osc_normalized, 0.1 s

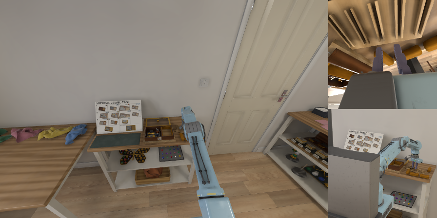R 769 -88 851, 0 0 -100, -44 -90 0, 24. Base. Camera 29 176 1534, 85 -8 -52, -10 -100 0

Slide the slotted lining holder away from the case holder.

[0.000, 0.000, 0.000, 0.000, 0.000, 0.000, 0.33, 0.000, -0.140, 0.000]
